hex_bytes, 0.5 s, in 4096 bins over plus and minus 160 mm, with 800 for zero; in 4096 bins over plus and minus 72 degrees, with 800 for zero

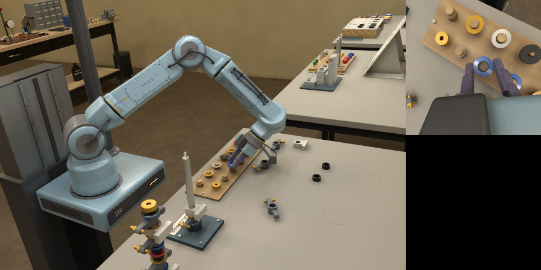R 50 619 1060, -66 74 -12, -18 0 98, 33. Base. Camera 666, -4 43 90, 100 9 0

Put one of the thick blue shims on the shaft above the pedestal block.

BE654B68A8DE7FA70EA58800800800
